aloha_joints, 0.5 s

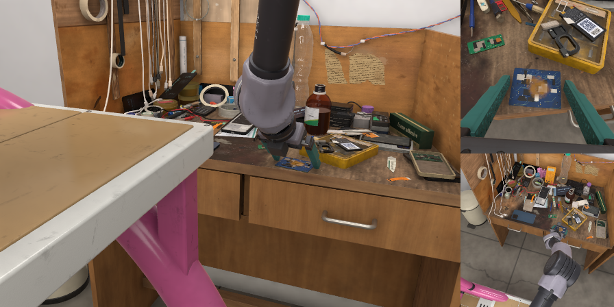R joints -71 77 22 79 37 -29 142, 305 717 774, 12 71 -69, 99 -17 0, 80. Camera 456 -130 1101, -31 88 -35, 94 34 1
[-1.246, 1.341, 0.380, 1.375, 0.642, -0.507, 2.487, 1.00]

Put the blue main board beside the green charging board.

[-1.245, 1.342, 0.381, 1.373, 0.641, -0.504, 2.486, 0.86]
